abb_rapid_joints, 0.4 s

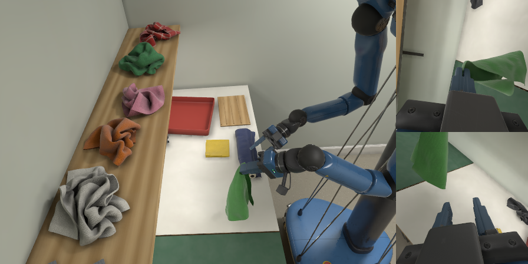R joints -19 -22 115 22 -26 -59, 463 -42 966, 81 46 -37, 59 -60 53, 41. L joints -1 -7 131 17 -67 -94, 538 150 1092, 81 -28 -51, -54 -4 -84, 2. Torso joints 759. Base. Camera 629 779 1855, 6 -73 -68, -100 -1 -8
T_ROB_R: MoveAbsJ [-19.3,-22.2,114.6,22.0,-26.4,-59.0], vmax, fine, tool0;
T_ROB_R: g_MoveTo 41.2;
T_ROB_L: MoveAbsJ [-0.6,-7.0,131.0,17.2,-66.9,-94.0], vmax, fine, tool0;
T_ROB_L: g_MoveTo 2.1;
Set_torso [758.8];
Set_base [0.0,0.0,0.0];

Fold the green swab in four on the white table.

T_ROB_R: MoveAbsJ [-30.5,-21.7,110.9,-18.4,-20.4,-9.8], vmax, fine, tool0;
T_ROB_L: MoveAbsJ [-9.1,-6.7,130.6,-0.8,-64.5,-76.7], vmax, fine, tool0;
T_ROB_L: g_MoveTo 5.1;
Set_base [0.1,0.0,0.0];
